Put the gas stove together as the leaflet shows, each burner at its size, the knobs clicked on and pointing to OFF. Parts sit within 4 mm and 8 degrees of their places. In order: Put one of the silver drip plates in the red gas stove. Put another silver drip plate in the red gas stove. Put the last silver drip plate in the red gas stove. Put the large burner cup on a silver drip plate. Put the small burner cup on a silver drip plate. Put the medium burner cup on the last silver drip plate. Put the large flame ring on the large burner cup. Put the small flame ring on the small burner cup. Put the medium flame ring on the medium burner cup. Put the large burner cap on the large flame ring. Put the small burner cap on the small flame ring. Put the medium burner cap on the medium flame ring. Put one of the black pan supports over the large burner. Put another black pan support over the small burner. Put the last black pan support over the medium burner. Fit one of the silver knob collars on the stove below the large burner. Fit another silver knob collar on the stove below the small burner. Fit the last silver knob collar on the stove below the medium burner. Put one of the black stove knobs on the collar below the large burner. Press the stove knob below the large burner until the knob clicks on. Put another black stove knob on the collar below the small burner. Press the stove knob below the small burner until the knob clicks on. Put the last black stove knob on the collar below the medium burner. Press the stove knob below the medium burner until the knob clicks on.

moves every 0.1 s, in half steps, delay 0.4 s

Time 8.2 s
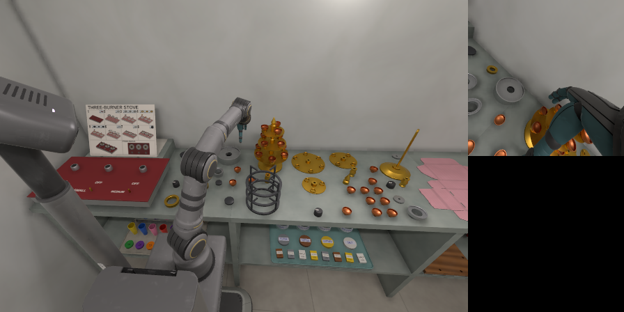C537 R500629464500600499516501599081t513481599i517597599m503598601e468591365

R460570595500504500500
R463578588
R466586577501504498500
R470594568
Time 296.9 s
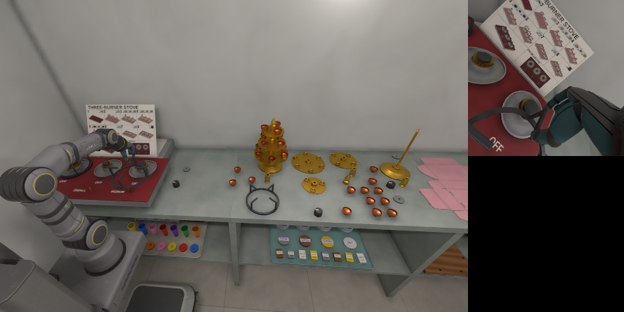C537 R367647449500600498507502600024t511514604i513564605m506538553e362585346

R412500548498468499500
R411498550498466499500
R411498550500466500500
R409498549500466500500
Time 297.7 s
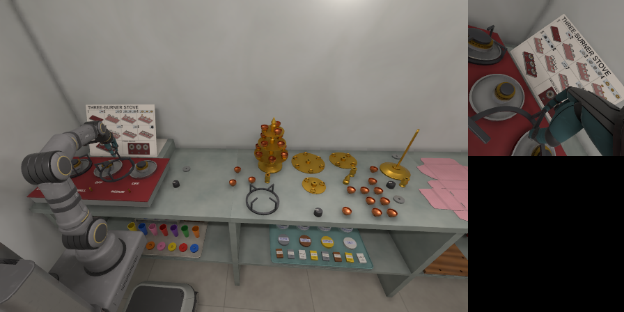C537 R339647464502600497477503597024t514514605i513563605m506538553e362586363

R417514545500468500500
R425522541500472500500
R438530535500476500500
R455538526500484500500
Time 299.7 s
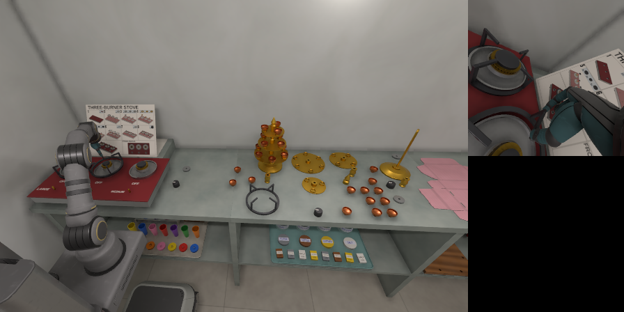C537 R307660481505600499440504580024t512514604i513564605m506538553e356600393

R502502501494496498500
R502504504490494497500
R502508504490494497500
R503508502
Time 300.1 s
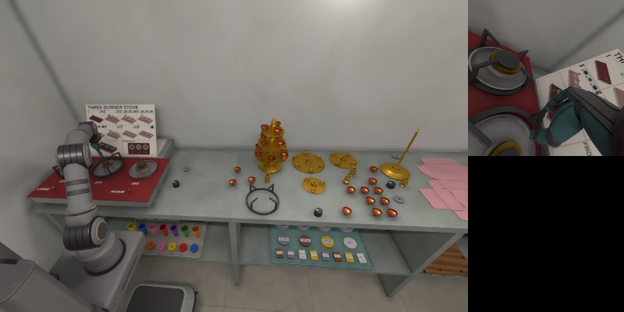C537 R307659481505600499440504580024t512514604i513564605m506538553e356599393

R503508500
R503508500
R501508498
R501508498
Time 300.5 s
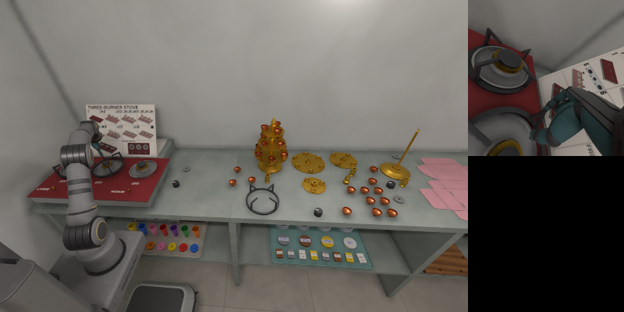C537 R307661482506600494437508578024t512514604i513564605m506538553e356602395

R501508498
R503508500
R503506500
R503504500t506540484
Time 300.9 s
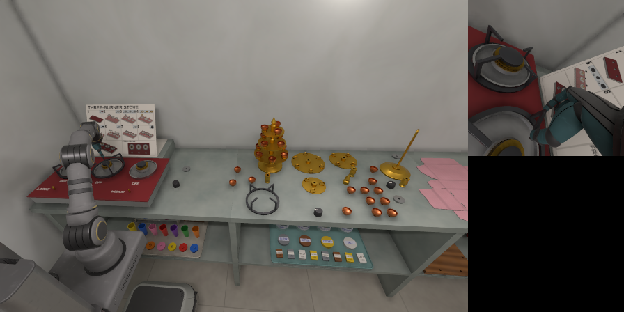C537 R307663482506600494437509577024t512514604i513564605m506538553e356602396

R503502500
hold
hold
R501502498500500500500t503532490i503470490
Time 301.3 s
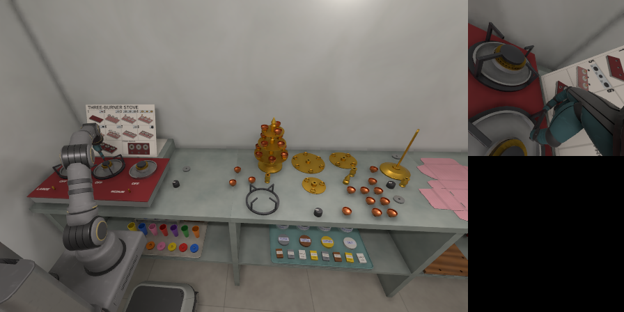C537 R307664482506600494437509577024t512514604i513564605m506538553e356602396

Rt501511498i501489498
Rt500499500i501500500
Rt500499500i502501500
Rt500499500i501502500
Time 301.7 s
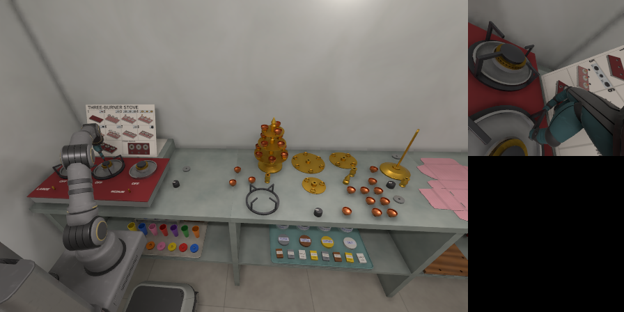C537 R307665482506600494437508577025t514514604i512563605m506538553e356602396

R503498500t500499500i501502500
Rt500495499i500505500m500500501
R502494501t500491499i500509500m500499505
R502486501t499495500i499507500
R503478500t499498500i499502500m500500505
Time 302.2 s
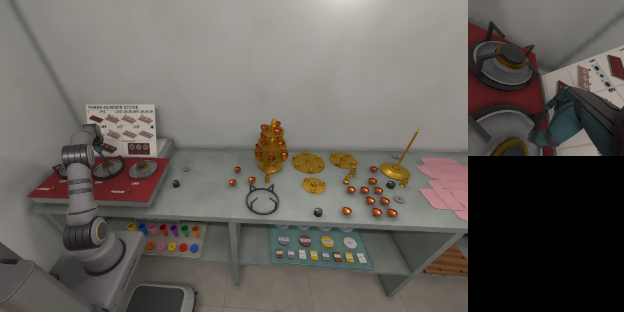C537 R307665481506600494437508577029t514511604i513566605m506538553e356602396

R512466497500502500500t500502500i500499500m500500505
R528458494500504500500t500502500i500498500
R558462487500510500500m500499504
R585472482502516501500
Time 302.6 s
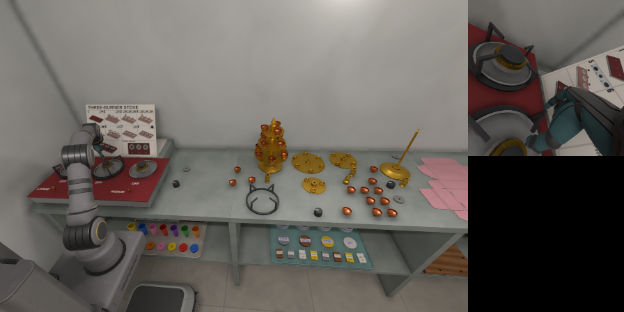C537 R307664482506600494437509577039t513504604i513574605m506537557e356602396

R601486477502524501500
R608496475500530503500
R611504474502534501500
R611508474500534500500
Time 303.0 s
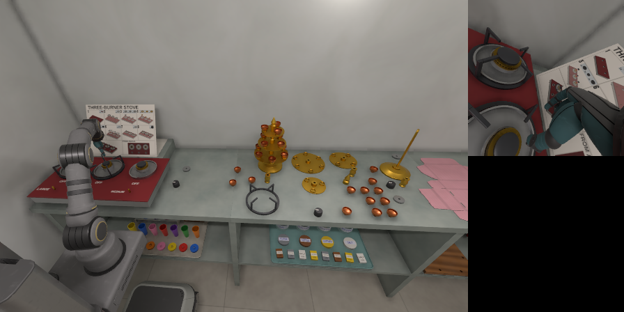C537 R313657480506600494440508580036t513506604i513572605m506537562e358600393

R611510474500534500500
R610510476500534500500
R610510476502534501500
R610510476502532501500
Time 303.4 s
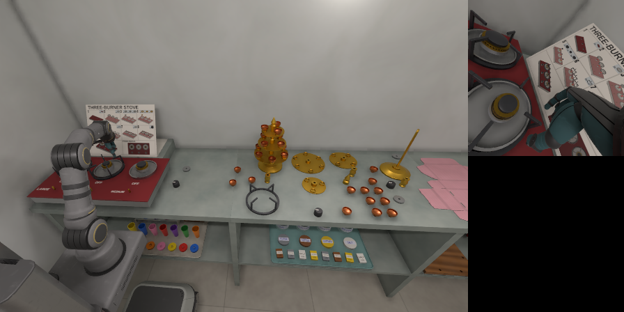C537 R332657476504600494456507590035t513506604i513572605m506536563e363593383

R611512474500532500500
R611512474500532500500
R608510475501532498500
R605510475501530498500
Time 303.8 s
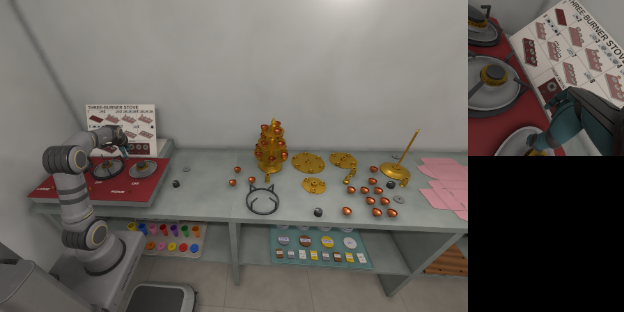C537 R352659471502600495476506597035t513506604i513572605m506536563e366589375

R597510476501524498500
R587508482500518500500
R567506486500510500500
R549504489
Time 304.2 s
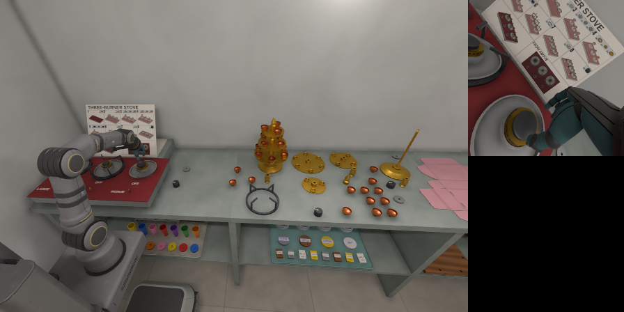C537 R371661467501600495495505600035t513506604i513572605m506536563e367588370

R529504495
R517502498
hold
R503500500
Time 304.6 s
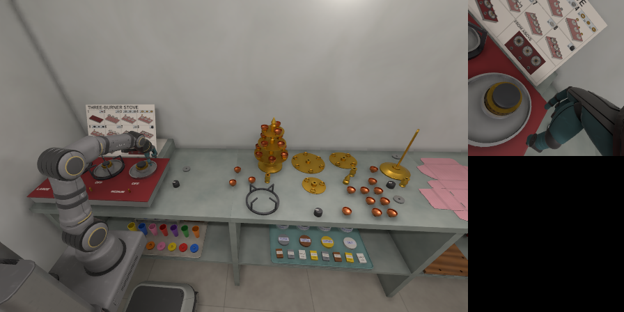C537 R386662463500600496506504600035t513506604i513572605m506536563e369587368

hold
hold
hold
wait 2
R499500502
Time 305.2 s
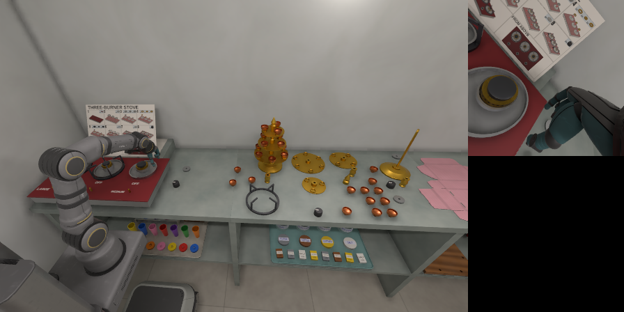C537 R389663463500600495506505600035t513506604i513572605m506536563e369587368

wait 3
B500499500
B500493500
B500483500
B500470500
B500458500
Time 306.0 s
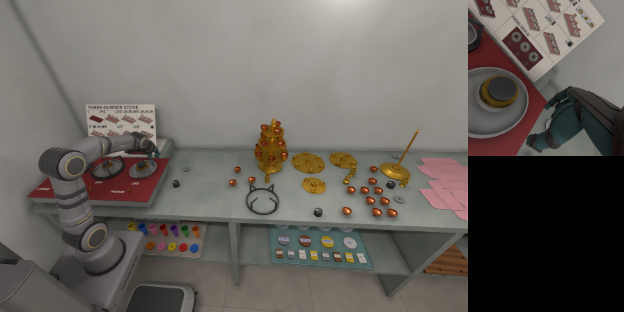C537 R388663463500600495506505600035t513506604i513572605m506536563e369587368

B500449501
B500442501
B500437500
B500435500
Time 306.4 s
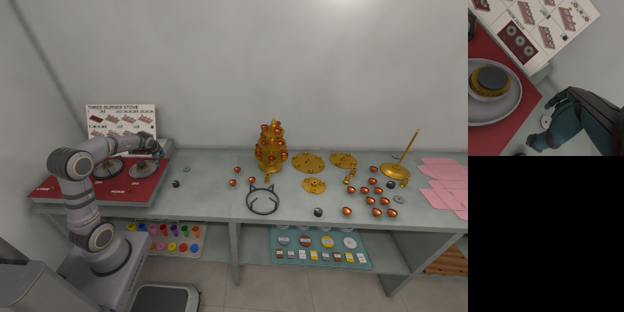C537 R400663462501600495506505600035t513506604i513572605m506536563e381587367

B500437501
B500441501
B500447500
B500455500
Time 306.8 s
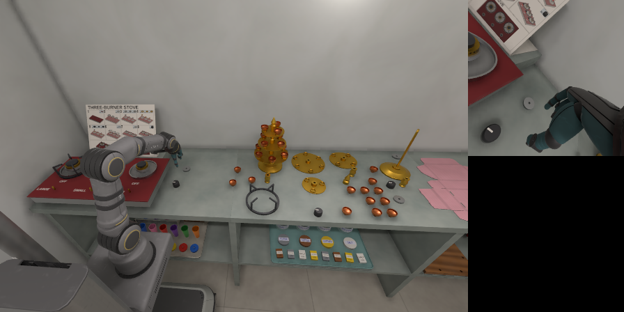C537 R423663460500600495506505600035t513506604i513572605m506536563e400587365

B500466500
B500478500
B500490500
hold
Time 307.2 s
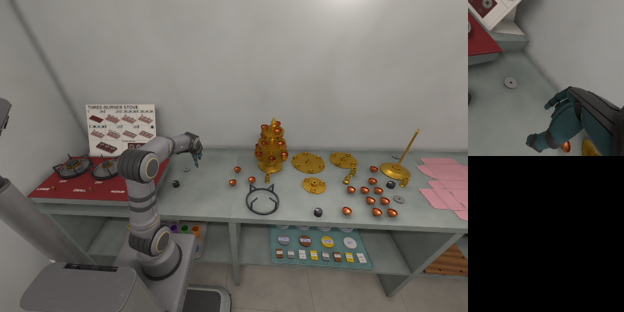C537 R447663457500600495505505600035t513506604i513572605m506536563e426587363

hold
hold
hold
R512500497t500499500i500502500
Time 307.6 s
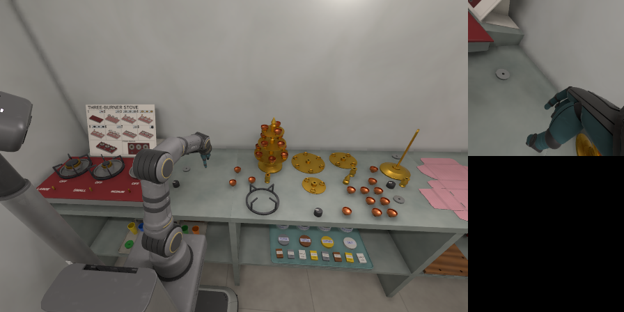C537 R456663457500600495505505600035t513506604i513572605m506536563e436587362

R526502492500502500500t500497500i500503500
R553504483500506500500
R580506475500512500500
R599508470502522501500
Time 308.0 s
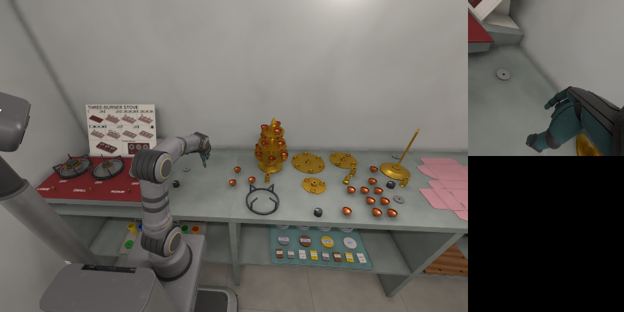C537 R455663457500600495505505600035t513506604i513572605m506536563e436587362

R608510467502530501500
R612510465503534500500
R614510464501534498500
R614508464501536498500
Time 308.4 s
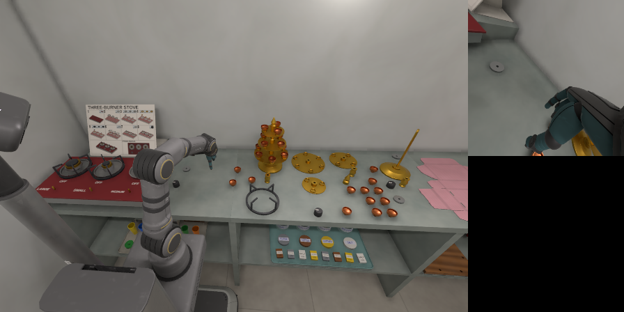C537 R465663453500600496510504599039t513504604i513575605m506536563e437587362

R612508465501536498500
R611510464501536498500
R611512464501536498500
R611514464501536498500
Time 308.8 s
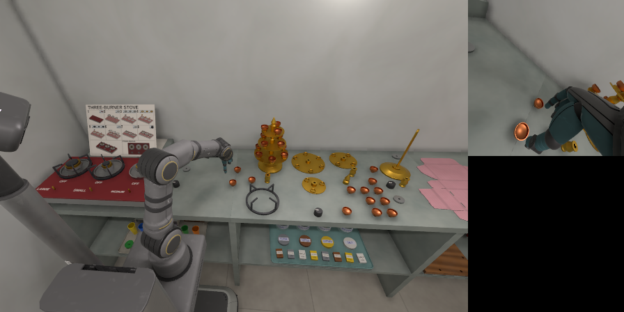C537 R485665447499600497530503595039t513504604i513575605m506536563e441588362

R612516465502536497500
R610520466502534497500
R607522466501534498500
R599526470501528498500
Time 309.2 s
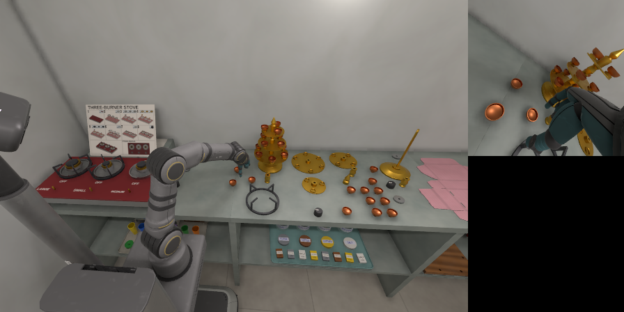C537 R505667441499600498551502586039t513503604i513575605m506536563e445589364

R585530475501520498500
R562532482
R540530488
R520522493500502500500
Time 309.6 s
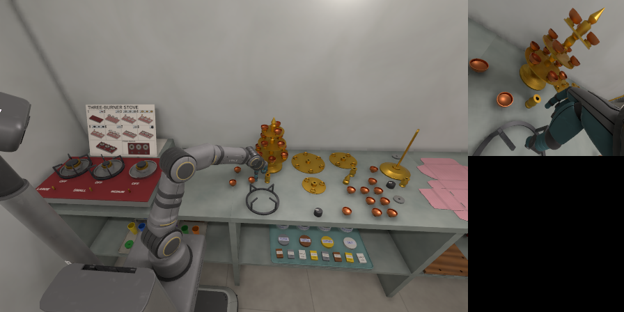C537 R525671435499600499568501573039t513503604i513575605m506536563e452593369

R508512496
hold
R499502502
hold
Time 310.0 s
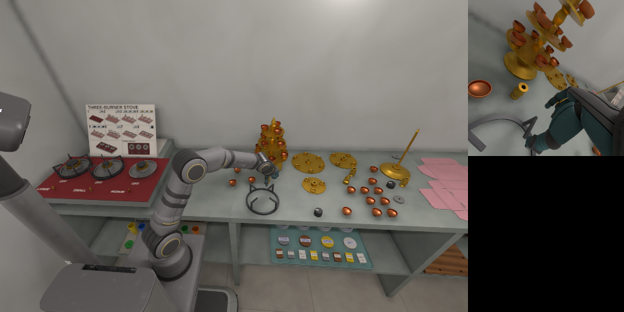C537 R536676431500600500573500569039t513503604i513575605m506536563e459597372

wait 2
R497508500
R496518499
R494528498501500498500
R496532499
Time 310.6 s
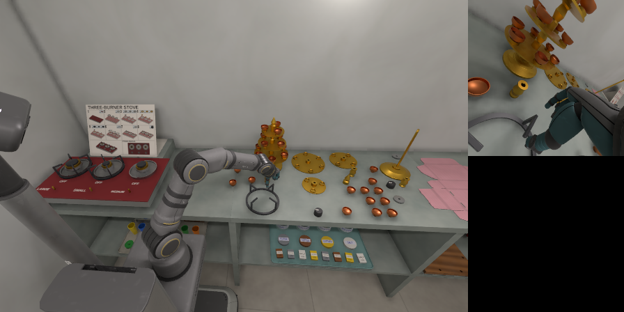C537 R536677431500600500573500568039t513503604i513575605m506536563e460598372

R498528499
R499520502
hold
hold
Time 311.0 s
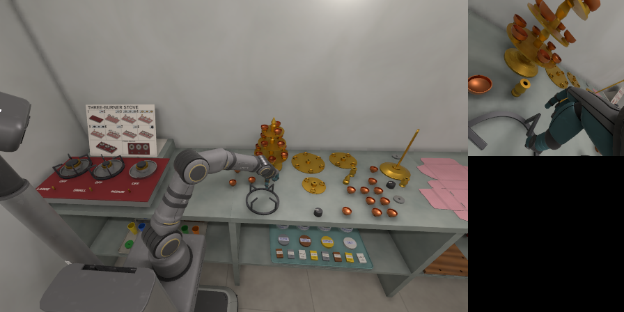C537 R535680431500600500573500568039t513503604i513575605m506536563e460598372

hold
R501502498
R503504500
hold
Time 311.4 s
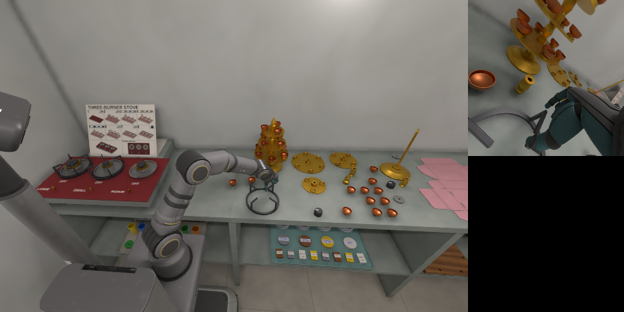C537 R535684431500600500573500568039t513503604i513575605m506536563e461599373

hold
R500500500
hold
hold
R500498500t500507500i500494500
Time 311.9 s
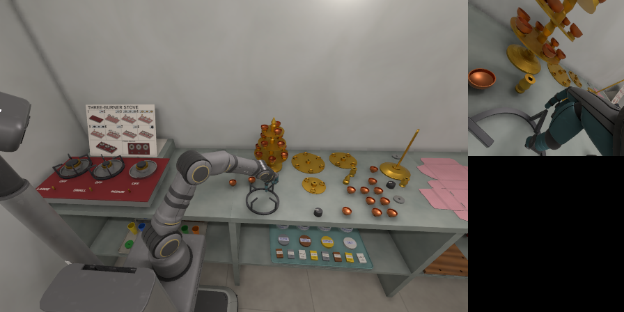C537 R535685431500600500573499568039t513503604i513575605m506536563e462599373

R500496500
hold
Rt500504500i500495500
Rt500504500i500495500
Rt500504500i500495500
Rt500499500i500495500
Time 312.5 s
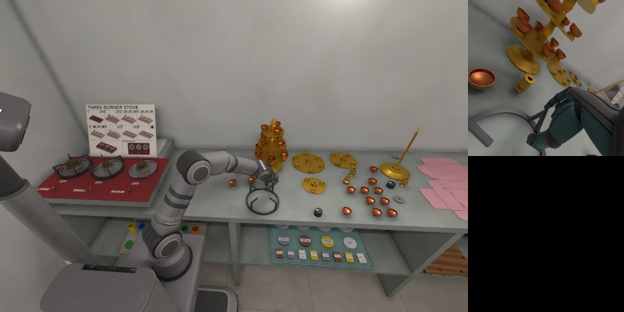C537 R535685431500600500573499568031t513509604i513570605m506536563e462599373

Rt500500501i500499500
Rt501515498i502486497m500500498
Rt502531492i503472491m500500497
Rt503540485i505463484
Rt504539486m500500497
R499496502t504540485i507462484m500500497
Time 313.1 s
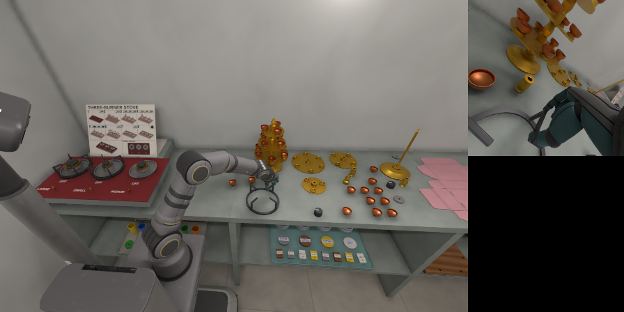C537 R536684431500600500573499568028t513510605i513565605m506536563e462599373

R499494502t504539485i506461483
R500490500m500500497
R500486500
R500482500
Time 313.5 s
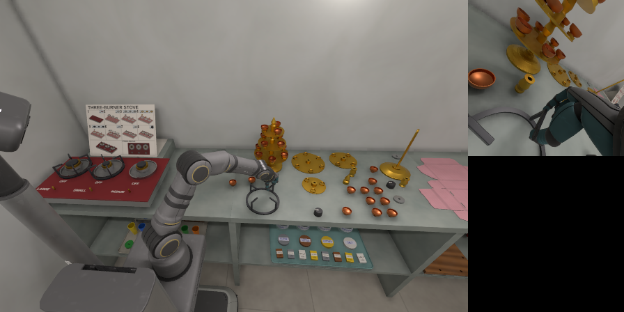C537 R535684431500600500573499568023t513514604i513564605m506536559e462599373

R499480502m500500498
R499482502
R499484502
R500488500m500501498
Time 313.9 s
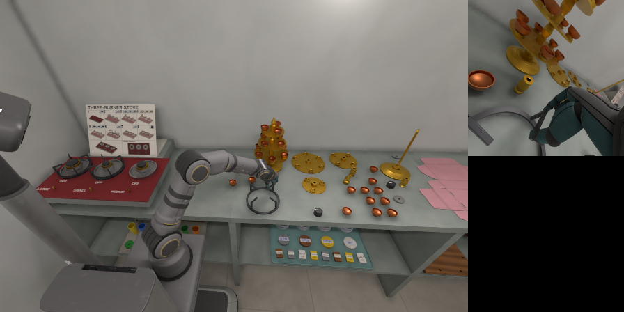C537 R535683431500600500573499568024t513514605i512563605m506537556e461599372

R500492500499500502500
hold
hold
R500498500
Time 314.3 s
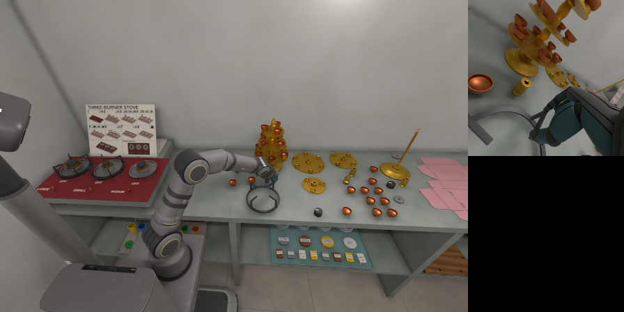C537 R535680431501600501573499568024t513513605i512563605m506537554e460598372

R500496500
R500490500
R499482502
R494466501
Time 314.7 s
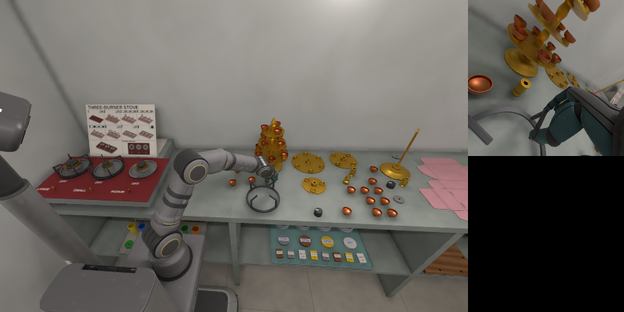C537 R535680431500600500573499568024t513513605i512563605m506538553e460598372

R489452504
R480442507
R467434513499500502500
R451432515496500502500
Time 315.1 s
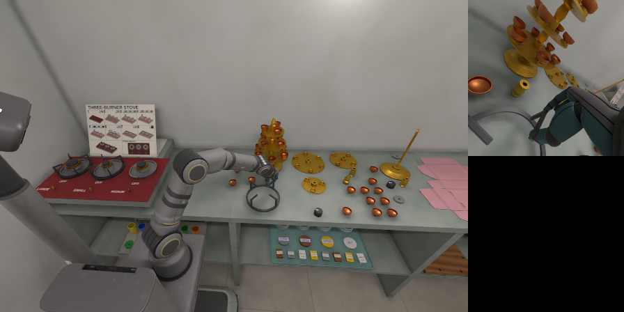C537 R535678431500600500573500568024t513513605i512563605m506538553e459598372

R437430520
R425432525498502503500
R417434529
R411440530
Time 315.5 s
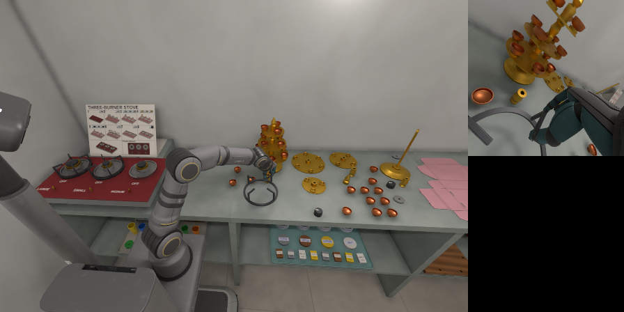C537 R531668432500600500573500568024t513513605i512563605m506538553e455595370

R408446530
R412454528498502503500t503540484
R421460527
R433468522
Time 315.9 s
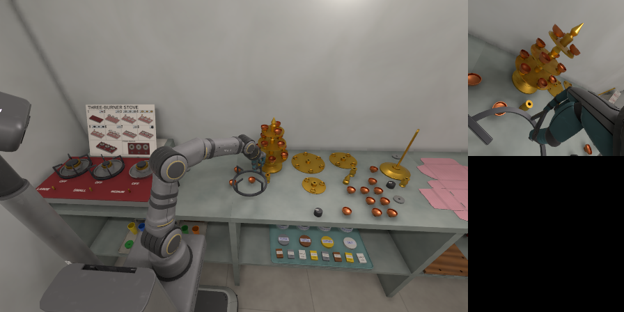C537 R518656437499600500574501568024t513513605i512563605m506538553e446590367

R445474518
R459482514
R471486511
R482492507
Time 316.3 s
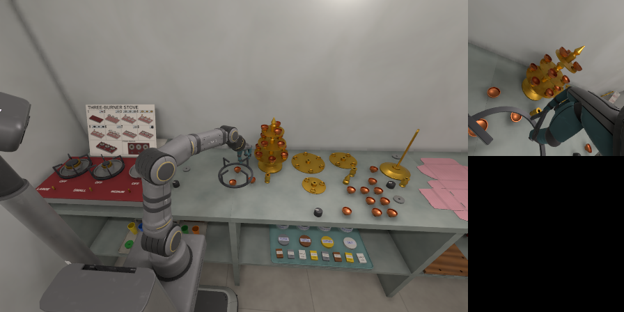C537 R502648442499600499574502567024t513513605i512563605m506538553e439587362

R489494504
hold
hold
hold
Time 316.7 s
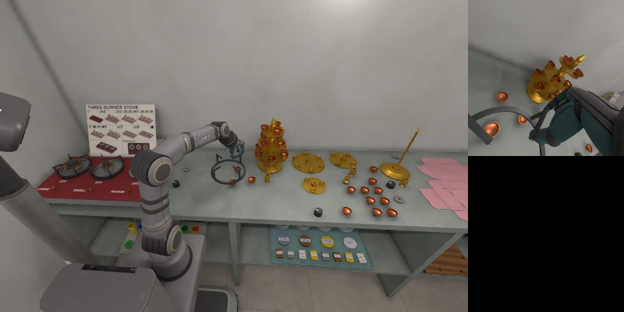C537 R495645444498600499574502567024t513514605i512563605m506538553e437587360

B500501500
B500506500
B500516500
Rt502540484 B500529500
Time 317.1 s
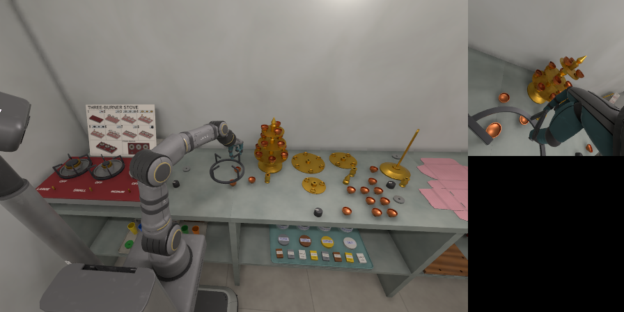C537 R494645444498600499574502567024t513514605i512563605m506538553e437587359

B500540500
B500549500
B500556500
B500562500
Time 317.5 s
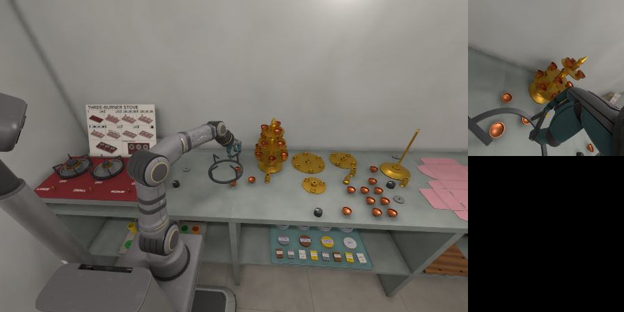C537 R490645445498600499574502567024t513514605i512563605m506538553e434587360

B500565500
B500566500
B500564500
B500560500
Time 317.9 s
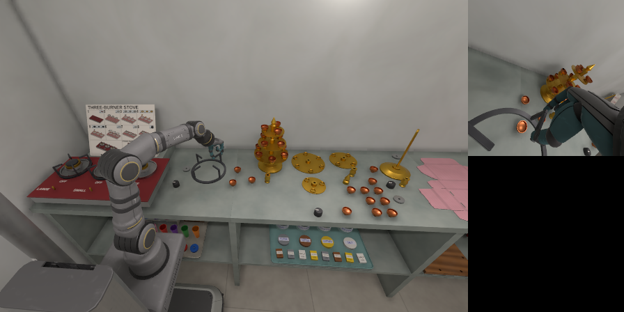C537 R468645447498600499574502567024t510514604i512563605m506538553e414587361

B500554500
B500547500
B500537500
Rt506539484i506462484 B500526500
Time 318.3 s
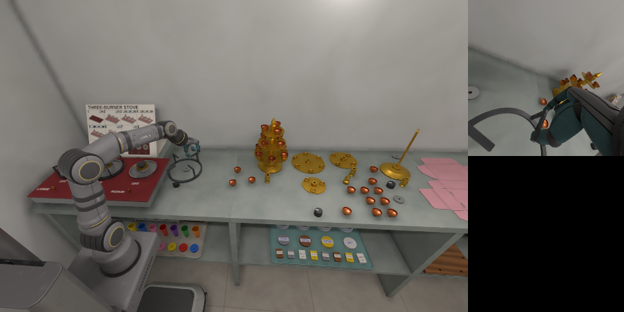C537 R440645449498600499574502567024t510514604i512563605m506538553e386587364

B500513500
hold
hold
hold
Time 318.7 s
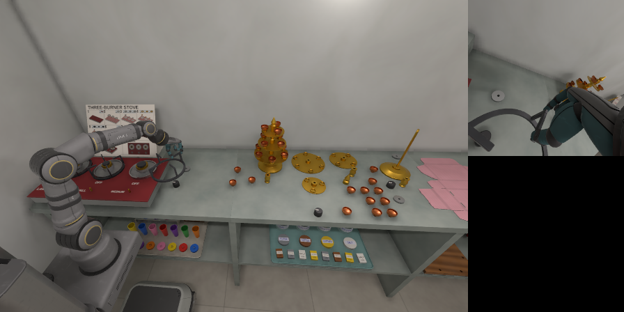C537 R420645451499600499574502567024t510514604i512563605m506538553e365587366

hold
Rt507539485
hold
hold
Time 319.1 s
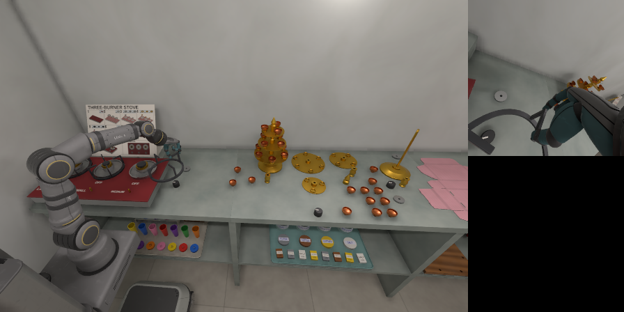C537 R420645451498600499574502567024t510514604i514564605m506538553e362587366

R495498504
R485498509
R468498518t507539484i504462483
R454500527500502503500
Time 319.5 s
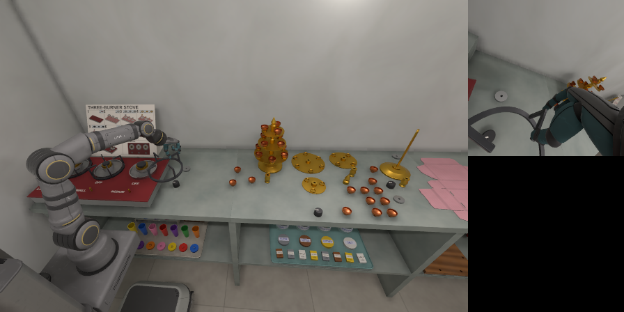C537 R419645451498600499574502567024t511514604i514563605m506538553e362587366

R435500538500506503500
R421504547502510504500
R407506555502510504500
R402510556502510504500
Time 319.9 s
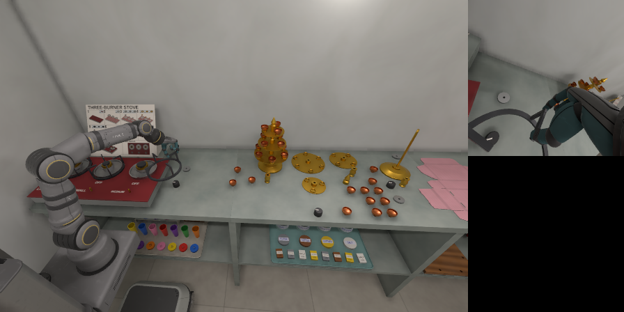C537 R416645453498600499574502567024t512514604i514563605m506538553e362587366

R403516557502510504500
R410522552502510504500
R419528546504510505500
R431532540504508505500
